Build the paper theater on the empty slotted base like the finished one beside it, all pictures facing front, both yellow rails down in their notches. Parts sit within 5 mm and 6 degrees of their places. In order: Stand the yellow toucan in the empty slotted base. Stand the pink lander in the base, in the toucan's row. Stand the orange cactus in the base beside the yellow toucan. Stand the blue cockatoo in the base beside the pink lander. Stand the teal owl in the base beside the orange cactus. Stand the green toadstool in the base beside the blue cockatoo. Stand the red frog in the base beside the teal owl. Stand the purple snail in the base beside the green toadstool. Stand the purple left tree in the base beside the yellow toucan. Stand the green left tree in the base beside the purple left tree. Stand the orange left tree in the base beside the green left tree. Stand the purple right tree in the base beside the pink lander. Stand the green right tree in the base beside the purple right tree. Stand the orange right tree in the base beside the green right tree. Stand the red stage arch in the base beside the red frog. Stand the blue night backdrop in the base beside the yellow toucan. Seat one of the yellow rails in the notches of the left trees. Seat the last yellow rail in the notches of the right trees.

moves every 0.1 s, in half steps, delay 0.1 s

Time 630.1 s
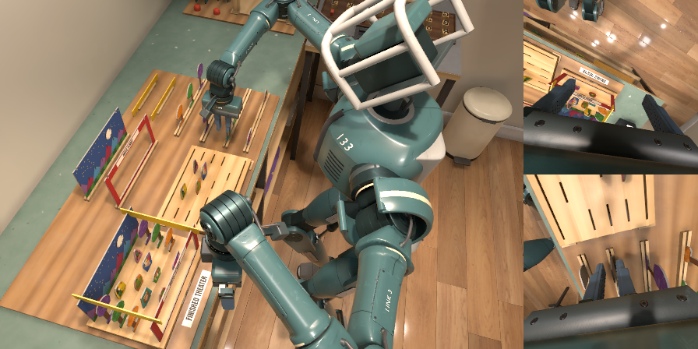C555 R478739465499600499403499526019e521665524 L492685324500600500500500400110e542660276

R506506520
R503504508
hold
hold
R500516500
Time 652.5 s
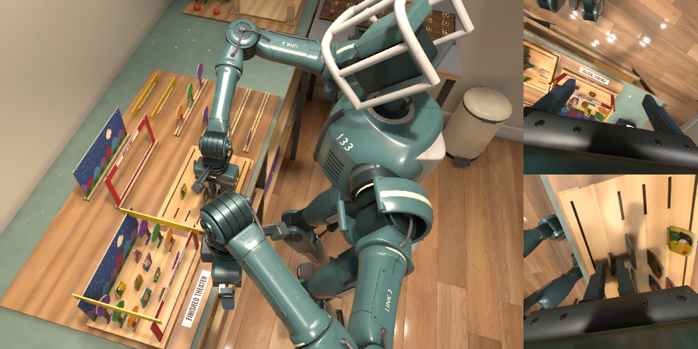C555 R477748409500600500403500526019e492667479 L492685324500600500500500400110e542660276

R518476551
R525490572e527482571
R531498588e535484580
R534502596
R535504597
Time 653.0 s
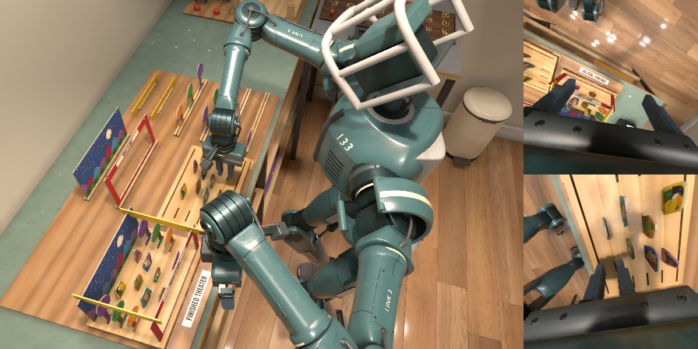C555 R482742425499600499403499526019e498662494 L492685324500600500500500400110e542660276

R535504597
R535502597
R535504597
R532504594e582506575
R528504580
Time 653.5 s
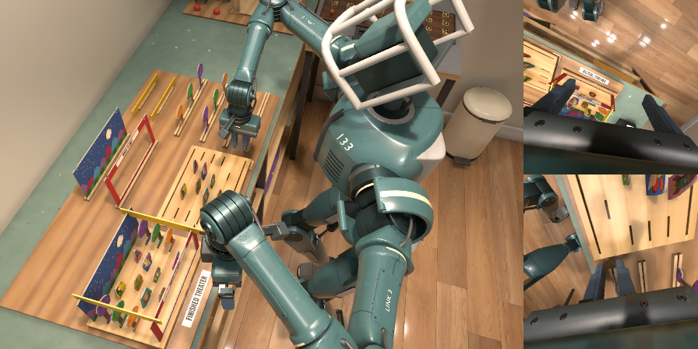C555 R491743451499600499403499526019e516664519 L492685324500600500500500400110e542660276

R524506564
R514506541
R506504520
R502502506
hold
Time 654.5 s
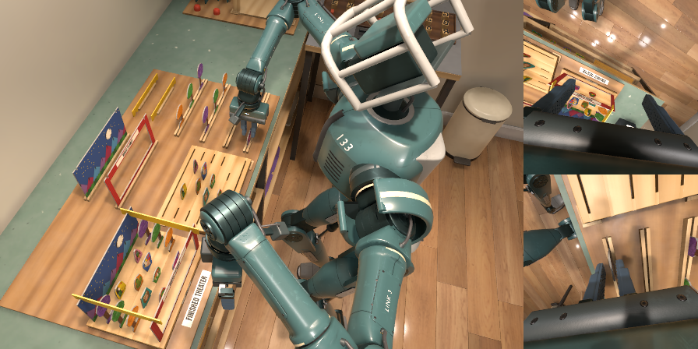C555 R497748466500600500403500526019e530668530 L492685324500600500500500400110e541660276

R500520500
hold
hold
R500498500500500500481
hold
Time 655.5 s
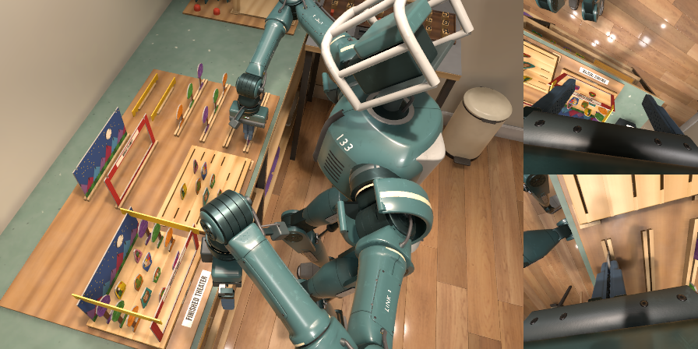C555 R496751466500600500403500526002e528669529 L492685324500600500500500400110e541660276

R493460483
R485470467e468476478
R475482445e441474456
R467488423e426480444
R463492414e422486432
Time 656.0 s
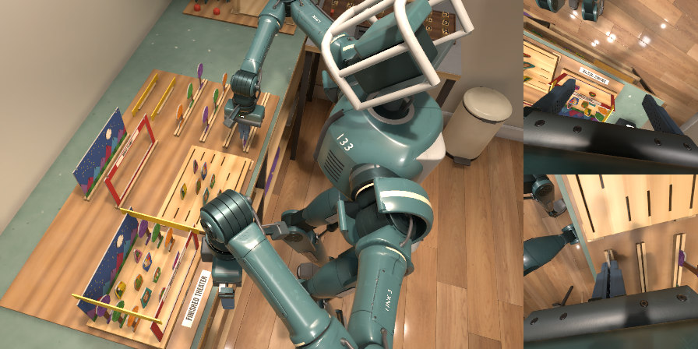C555 R493743457500600500403500525002e522664525 L492685324500600500500500400110e542660276

R462494412498500501500e428488426
R465496413
R467496419
R473504436
R481512457
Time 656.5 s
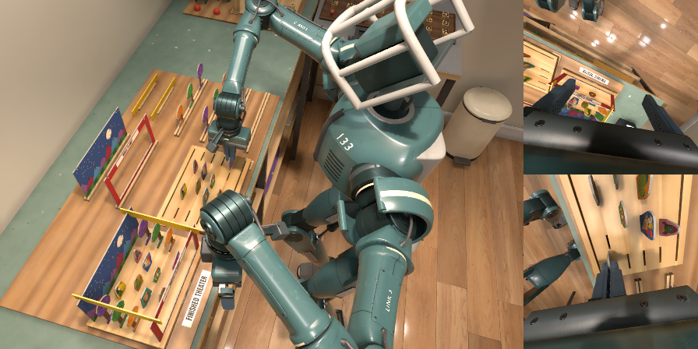C555 R483741434500600500403500526002e504662505 L492685324500600500500500400110e542660276

R490512478
R497508492
R500504500
hold
hold
hold
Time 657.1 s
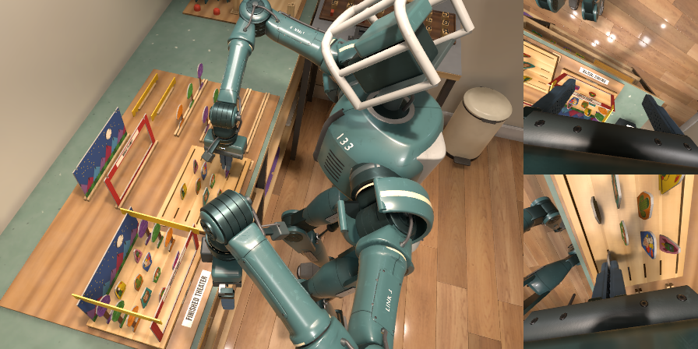C555 R481744430499600499403499526002e500663499 L492685324500600500500500400110e542660276

R500502500
R503506501
R504510499
R504512499
R502512499
R500512500
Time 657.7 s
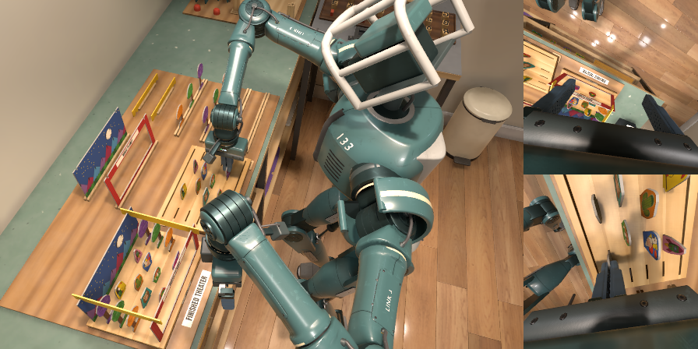C555 R482746430499600499403499526002e500664499 L492685324500600500500500400110e542660276

R500512500
R500512500
R500510500
R500510500
hold
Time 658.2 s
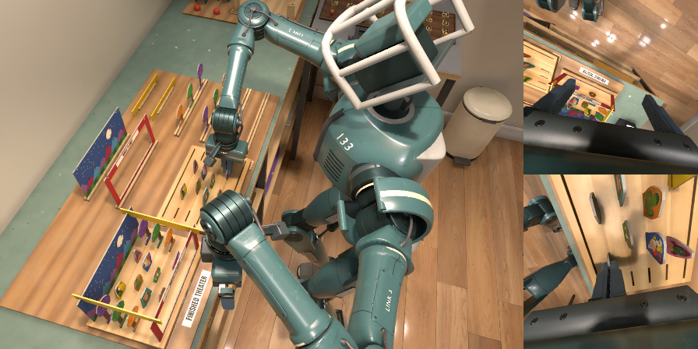C555 R482749430499600499403499526002e499666498 L492685324500600500500500400110e542660276

hold
R500500500500500500517
hold
hold
hold
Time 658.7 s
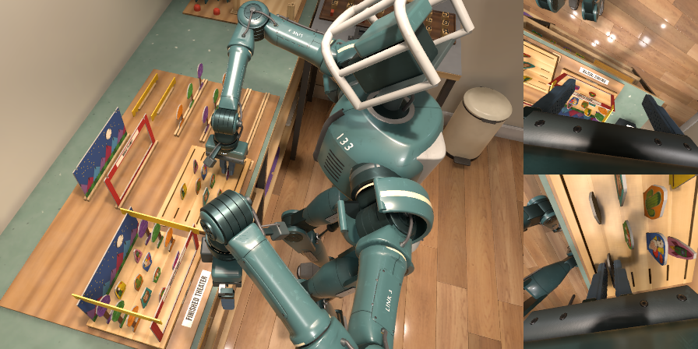C555 R482749430499600499403500526017e499667498 L492685324500600500500500400110e542660276

hold
R499482503
R498458508e512472514
R492452527e521470527
R484458552e533482548
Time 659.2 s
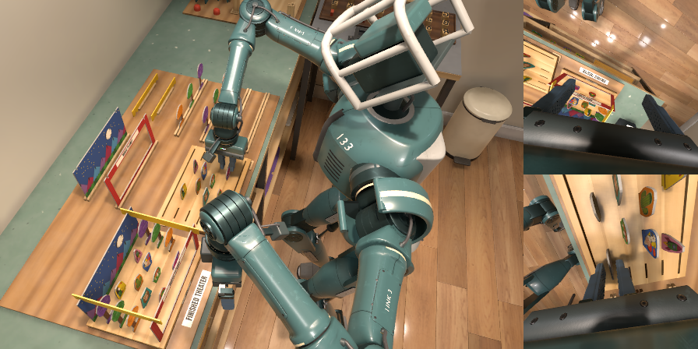C555 R482744431499600499403499526019e500664499 L492685324500600500500500400110e542660276

R476466575e542488558
R473472588e549490561
R472472594
R470472595
R470474595
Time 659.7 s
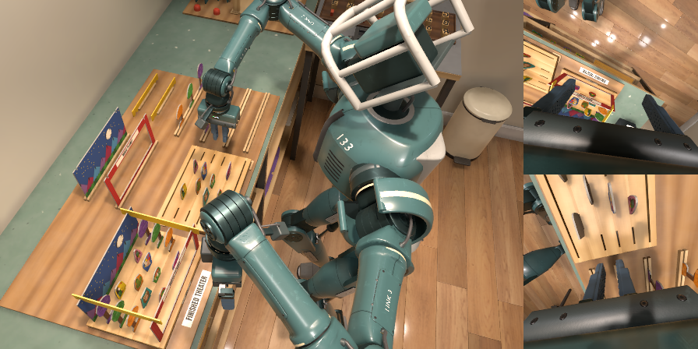C555 R475735453499600499403499526019e512661514 L492685324500600500500500400110e542660276

R472474594
R471476597
R470482598
R470490598e532502522
R470494598
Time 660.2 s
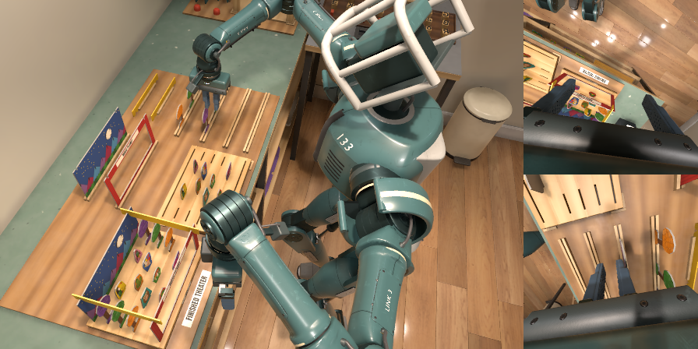C555 R467729480499600499403500526019e525663526 L492685324500600500500500400110e542660276

R470496598
R471498597
R470496598
R470496598
R470496598
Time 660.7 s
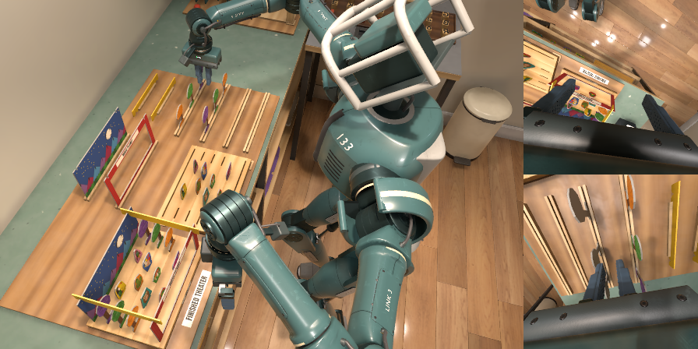C555 R459727506499600499403499526019e530665530 L492685324500600500500500400110e542660276

R470496598
R474498586e484498491
R480502567
R486502543
R493504522
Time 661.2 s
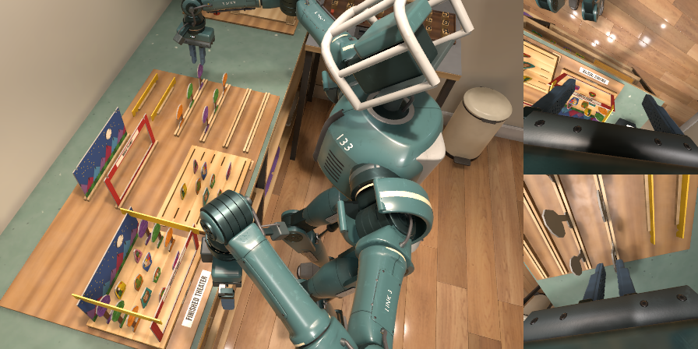C555 R452727529499600499403499526019e528665528 L492685324500600500500500400110e542660276

R496502508
hold
hold
R502522499
R502544499
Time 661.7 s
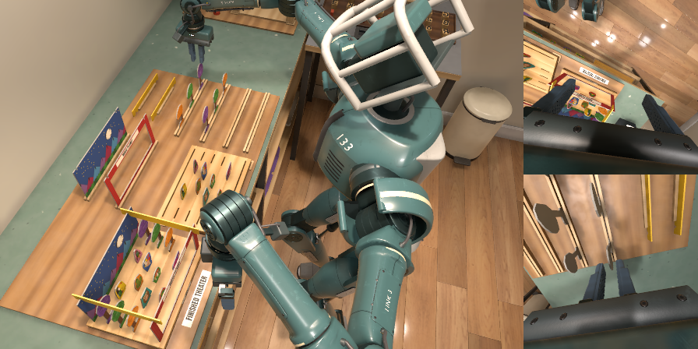C555 R451728530499600499403499525019e527666528 L492685324500600500500500400110e542660276

R501552502
R500544500
R500526500
hold
R500500500
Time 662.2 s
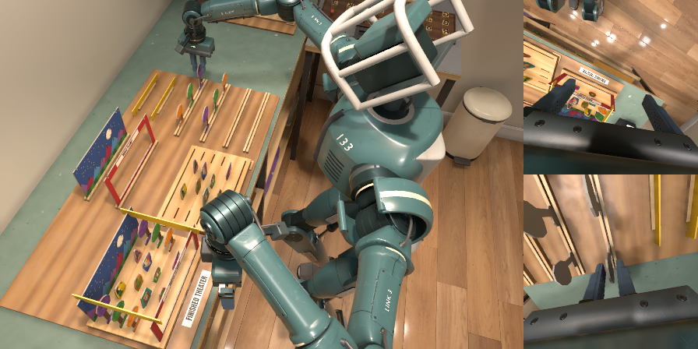C555 R451738530499600499403499526019e526670528 L492685324500600500500500400110e542660276

R500500500500500500481
R500500500
hold
hold
R500494500
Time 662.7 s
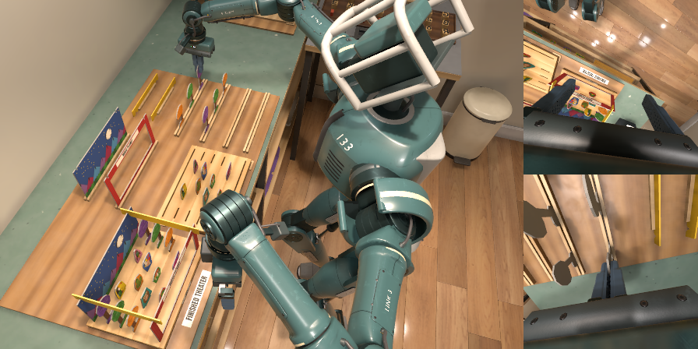C555 R451738530499600499403499526003e526670528 L492685324500600500500500400110e542660276

R499472498
R499446496
R499422481
R498408468
R497404461e494462492
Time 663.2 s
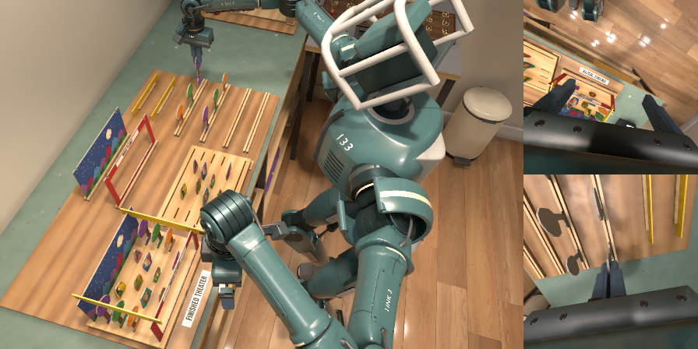C555 R451725528499600499403499526002e527666528 L492685324500600500500500400110e542660276

R499414455e495460489
R499442445
R497472432
R495492414
R495502400
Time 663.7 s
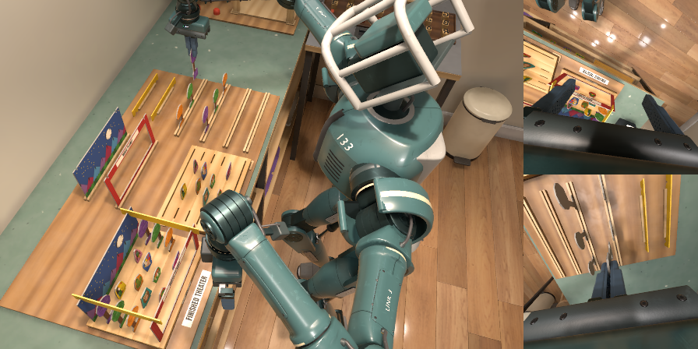C555 R451709512499600500403499526002e526658525 L492685324500600500500500400110e542660276

R496506391
R496506391
R495506392e465484466
R496508394e460482459
R496506394
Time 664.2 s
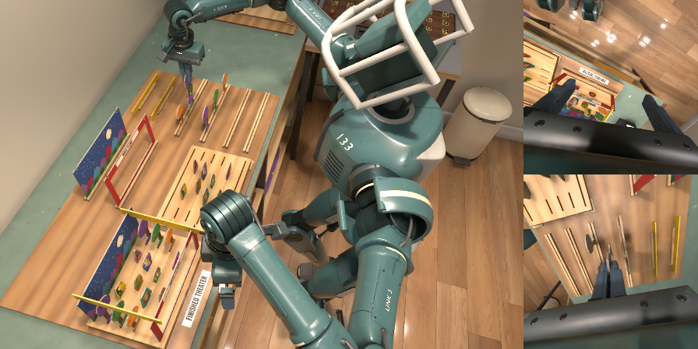C555 R450710483499600500403499526002e518656519 L492685324500600500500500400110e542660276

R496506394
R495506392
R495508392
R495506392
R496508394e461492432
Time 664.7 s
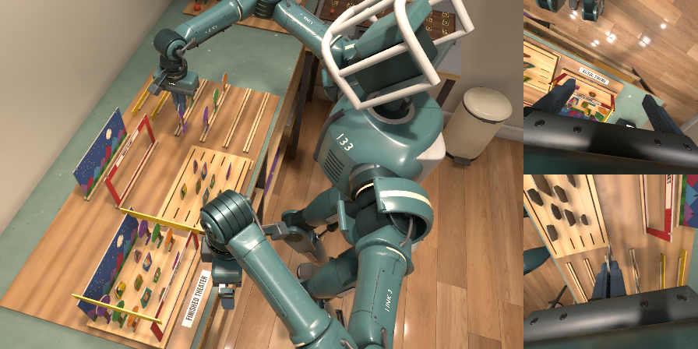C555 R448712454499600500403500525002e507653505 L492685324500600500500500400110e542660276

R496508394e464490425
R495506392
R496506391
R496506394
R495506392
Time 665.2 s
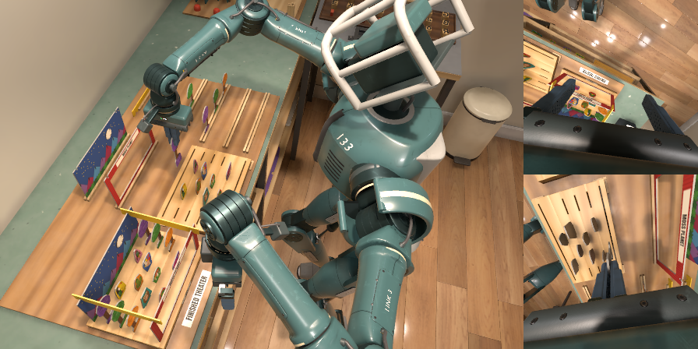C555 R447714425500600500403500526002e497652484 L492685324500600500500500400110e542660276

R494506395
R496508401
R498512415
R498530443
R498550472
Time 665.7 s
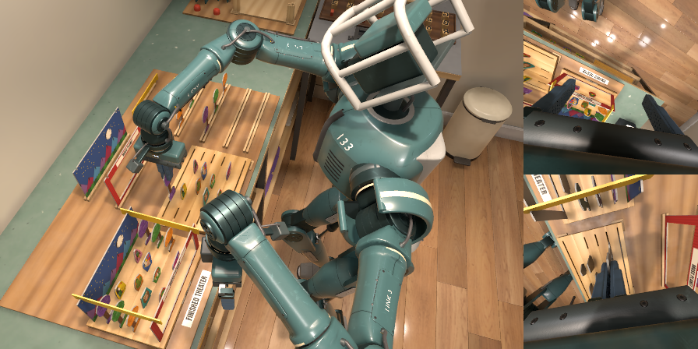C555 R446717399500600499403500525002e492656460 L492685324500600500500500400110e542660276

R499562491
R500560500
R501540502
R500520500
R500506500
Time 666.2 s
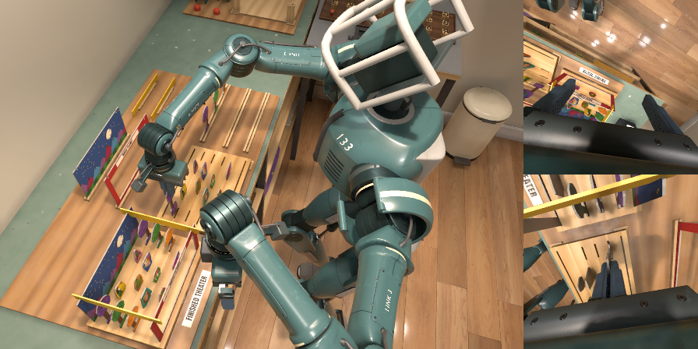C555 R446730397500600499403500526002e491664457 L492685324500600500500500400110e542660276

hold
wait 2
R500500500
R503504501
R506508501
R506510501
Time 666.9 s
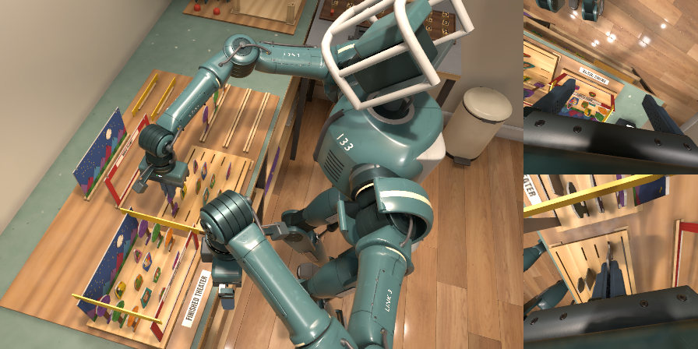C555 R447731397499600499403500526002e491664457 L492685324500600500500500400110e542660276

R503510501
R500512500
R500512500
R502512499
R502512499
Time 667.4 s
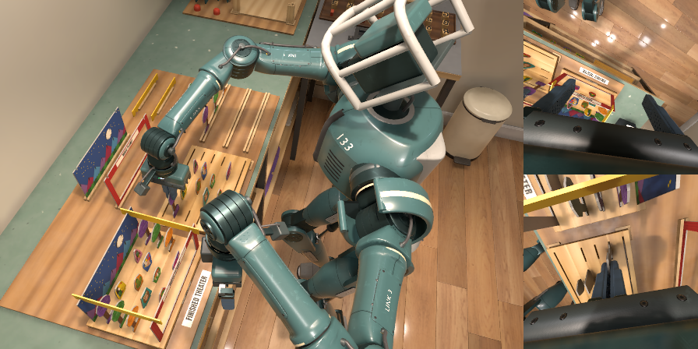C555 R447734397500600499403500526002e490665458 L492685324500600500500500400110e542660276

R500512500
R500508500
hold
hold
R500500500500500500517
hold
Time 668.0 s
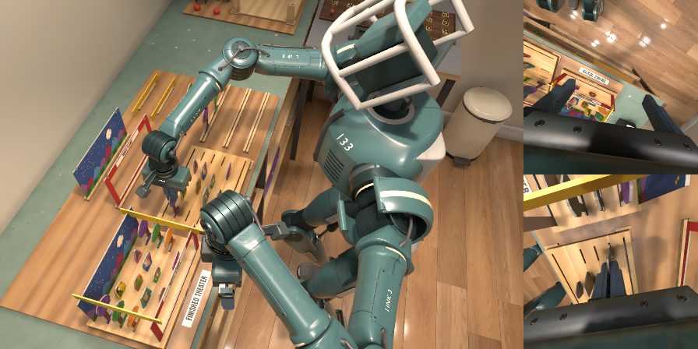C555 R447736397500600499403500526002e490667457 L492685324500600500500500400110e542660276

hold
hold
R500494500
R500468500
R499446506e506462505
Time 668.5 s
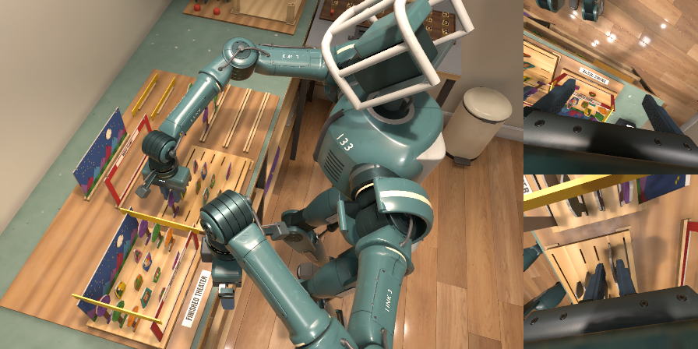C555 R447736397500600499403500526019e490666457 L492685324500600500500500400110e542660276

R505448521e506462523
R509464542
R512482571
R516494595
R520502605
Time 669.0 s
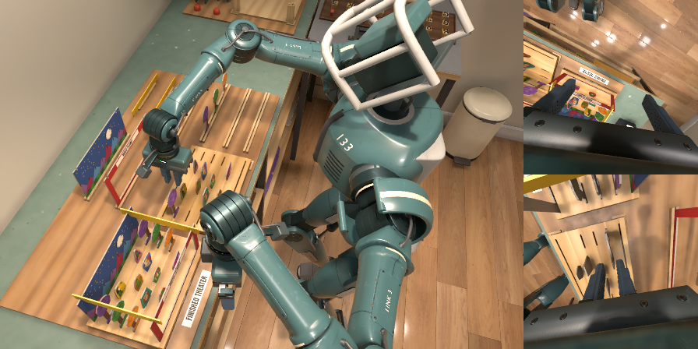C555 R449725406499600499403499525019e492658467 L492685324500600500500500400110e542660276

R521506606
R521506606
R521506606
R520504607e540496584
R520504607e548494581
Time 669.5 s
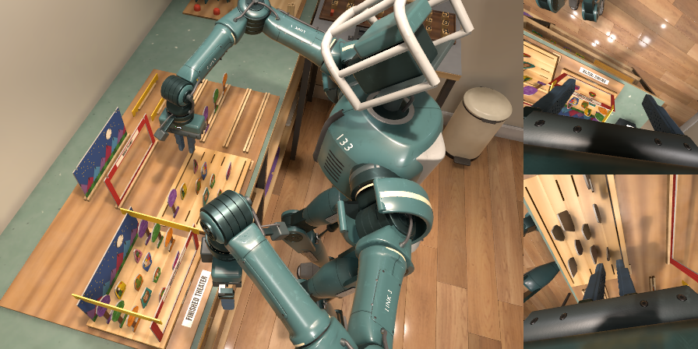C555 R454726435499600499403499526019e499657494 L492685324500600500500500400110e542660276

R520504605
R520506605
R521506606
R521506606
R520504605
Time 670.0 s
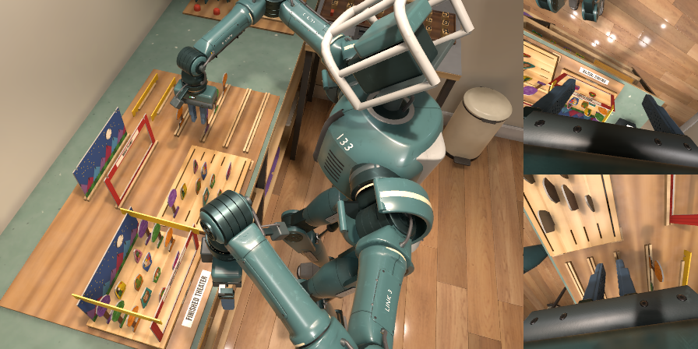C555 R460728464499600499403499525019e514658516 L492685324500600500500500400110e542660276

R519504606
R520506607e562512545
R521510602
R516512584
R512512564
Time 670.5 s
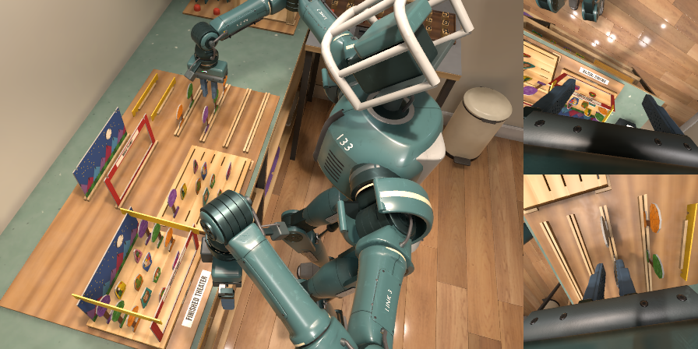C555 R465729490499600499403499525019e531663529 L492685324500600500500500400110e542660276

R506510537
R503506515
R501502504
hold
hold
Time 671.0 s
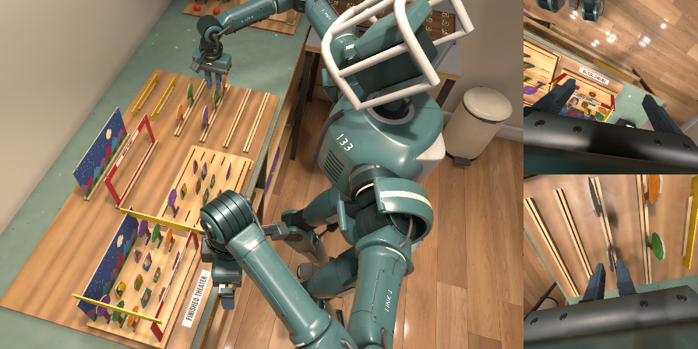C555 R467731502499600499403499525019e536665532 L492685324500600500500500400110e542660276

R500504500
R500520500
R500536500
R500542500
R502538499
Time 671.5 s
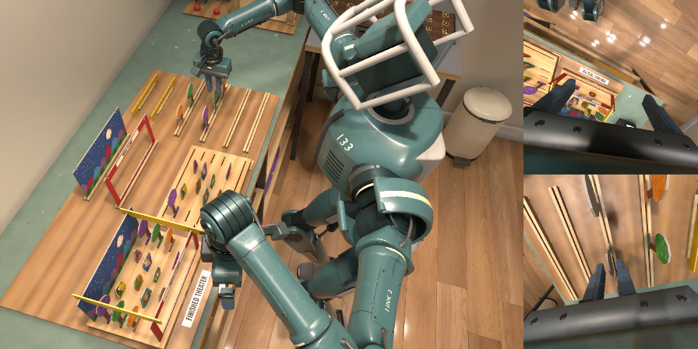C555 R467737502499600499403500526019e535666532 L492685324500600500500500400110e542660276

R500524500
R500508500
hold
R500498500500500500481
R500500500
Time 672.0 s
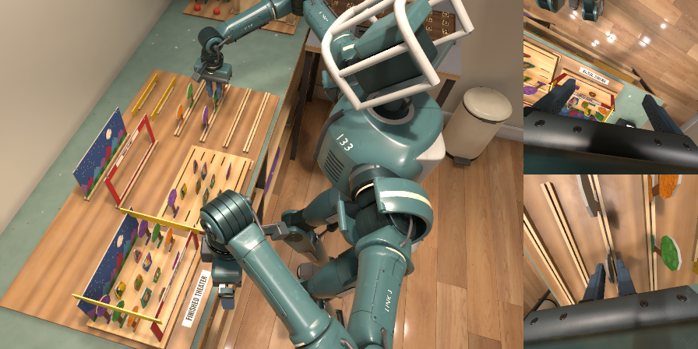C555 R467741502499600499403499526019e534668532 L492685324500600500500500400110e542660276

hold
hold
R500496500
R499472498
R499442496e504480499
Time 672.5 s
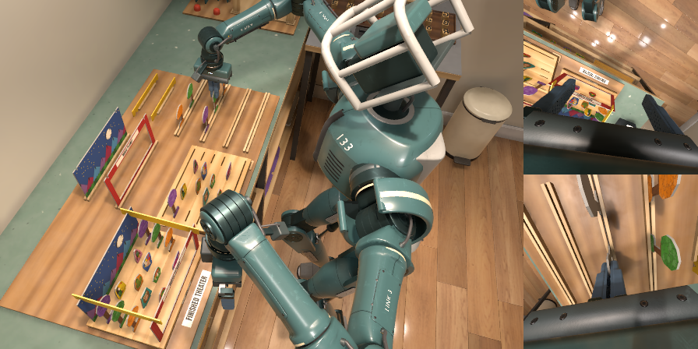C555 R467741502499600500403499526002e534668532 L492685324500600500500500400110e542660276

R498418482e502468496
R496404469
R494400463
R494406458
R494432448
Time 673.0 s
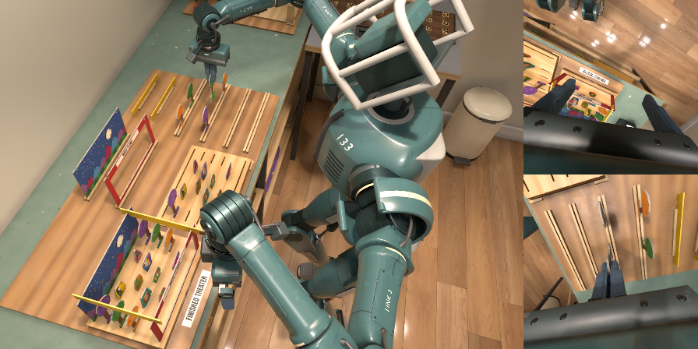C555 R466716495499600500403499526002e534660531 L492685324500600500500500400110e542660276

R492462435
R489484416
R488498400e448472455
R486506391
R486510391
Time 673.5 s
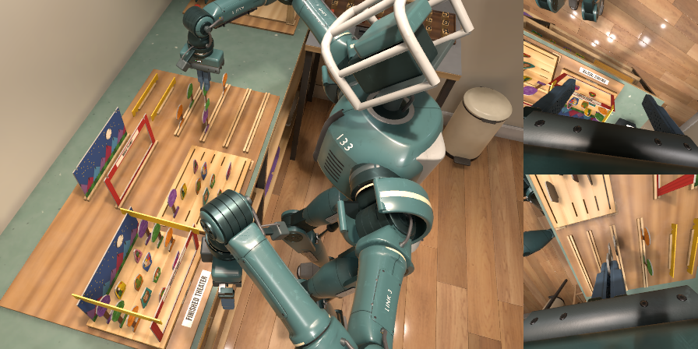C555 R464709473500600500403500526002e524653522 L492685324500600500500500400110e542660276

R486514391
R487516392
R486514391e446488428
R486514391e449490421
R487514392e452496419
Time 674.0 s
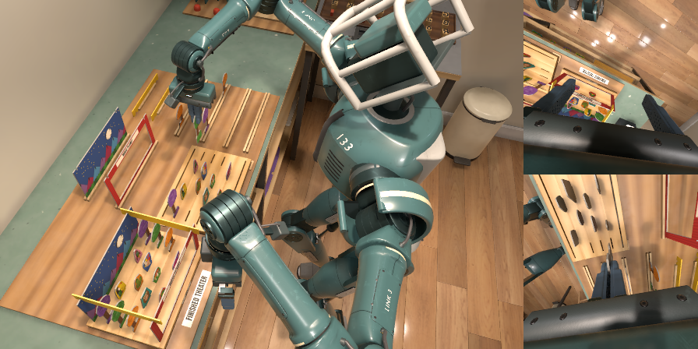C555 R460712443500600500403500526002e508649505 L492685324500600500500500400110e542660276

R487516392e456502414
R487514392
R486516391
R486516391
R487520395
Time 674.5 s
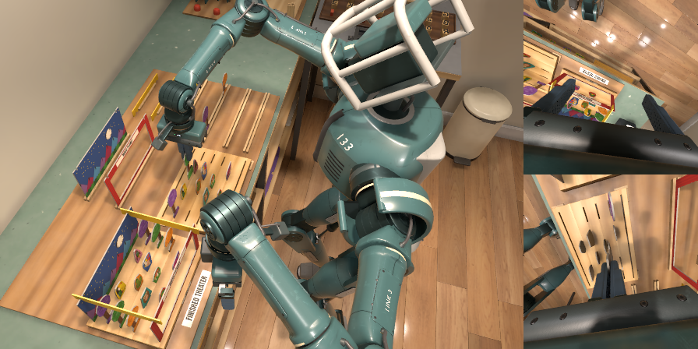C555 R457717414500600500403500526002e496650480 L492685324500600500500500400110e542660276

R489536409
R491554429
R494564458
R498560482
R499540496
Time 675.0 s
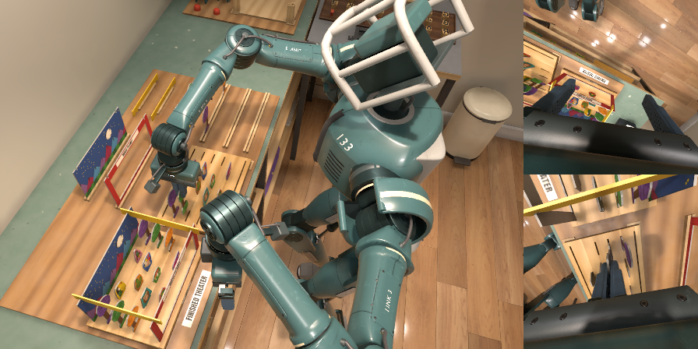C555 R455728395500600500403500526002e492659459 L492685324500600500500500400110e542660276

R501518502
R499506503
hold
hold
hold
R500500500
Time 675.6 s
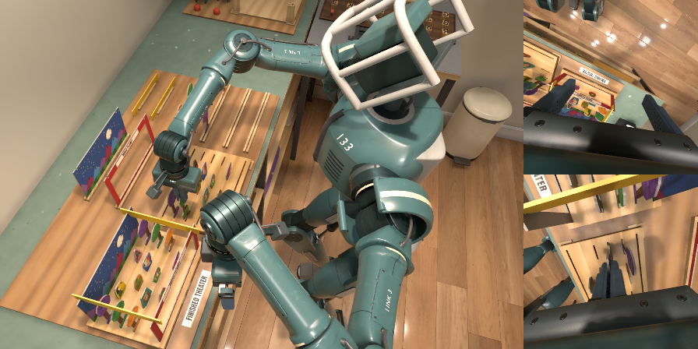C555 R455733395500600499403500526002e491662459 L492685324500600500500500400110e542660276

R503504501
R506508501
R506510501
R503510501
R502510499
R501512497
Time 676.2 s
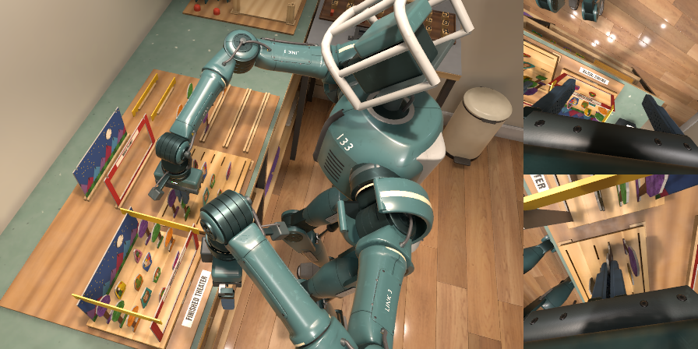C555 R455735395500600499403500526002e491663459 L492685324500600500500500400110e542660276

R500514500
R500512500
R500510500
R500508500
hold
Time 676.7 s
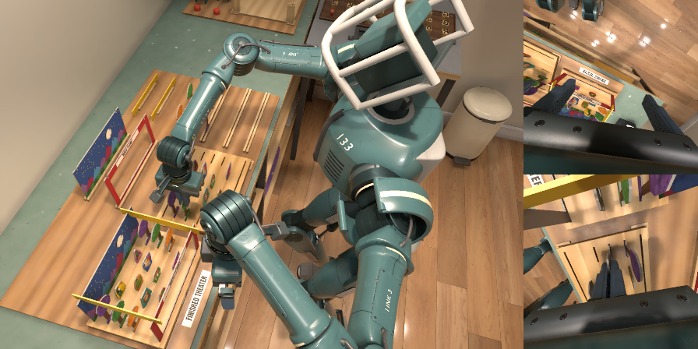C555 R455738395500600499403500526002e491664459 L492685324500600500500500400110e542660276

hold
R500500500500500500517
hold
hold
hold
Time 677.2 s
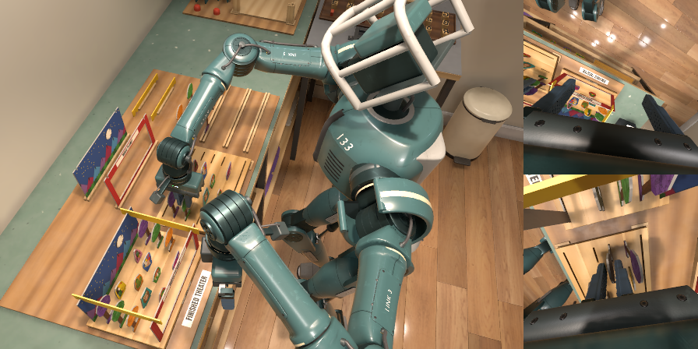C555 R455739395500600499403500526019e490665459 L492685324500600500500500400110e542660276

R500498500
R500478500
R501448502e507462503
R501436512e507458514
R504442527
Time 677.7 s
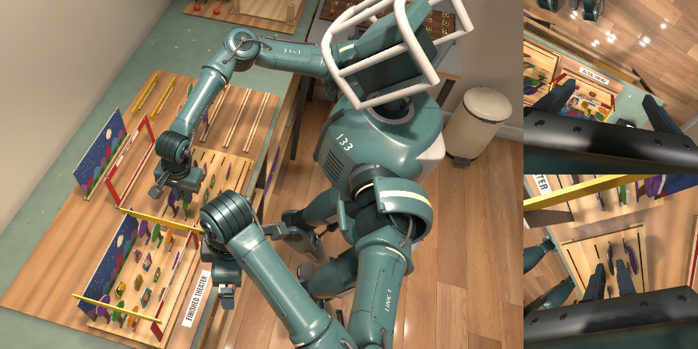C555 R456732395499600499403500526019e491661459 L492685324500600500500500400110e542660276

R507464553
R510486583
R514498602
R515504608
R515504608
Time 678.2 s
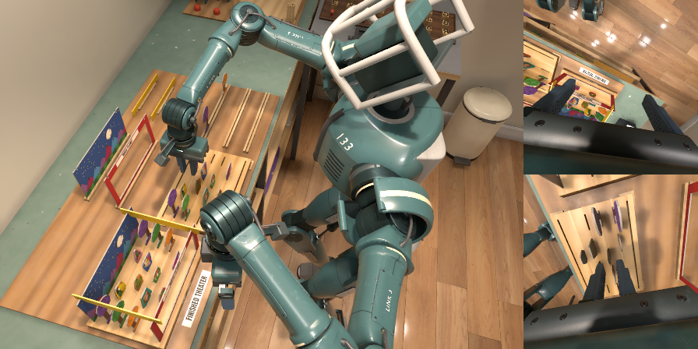C555 R458725415499600499403500526019e494654477 L492685324500600500500500400110e542660276

R515506608e536494592
R516506610e541494586
R515504608
R515504608
R515506611
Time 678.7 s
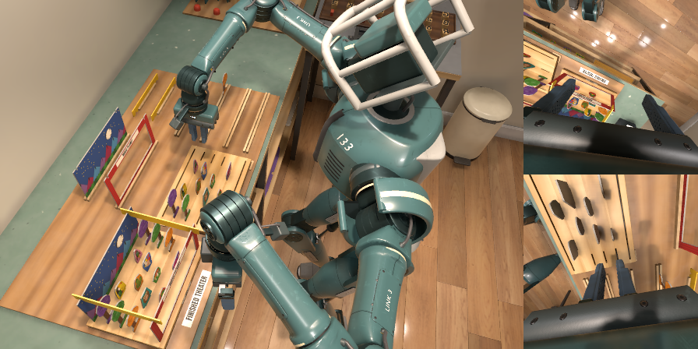C555 R462727444499600499403499526019e504654502 L492685324500600500500500400110e542660276

R515506611
R515504608
R515504608e562512559
R515504608e562514552
R516506610e565518550
